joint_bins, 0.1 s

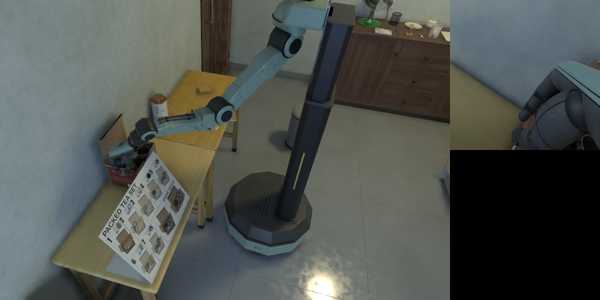R joints -53 49 55 -24 -75 49, 607 584 898, -1 9 -100, 100 10 0, 4, tips 20 40 149, 21 73 150, 8 52 90, -13 48 79. Torso joints 607. Base. Camera -54 1312 1881, 20 -70 -68, -95 -31 4

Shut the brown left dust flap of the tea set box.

130 124 139 130 122 123 8 128 128 128 128 128 128 128 128 128 128 128 128 128 128 128 128
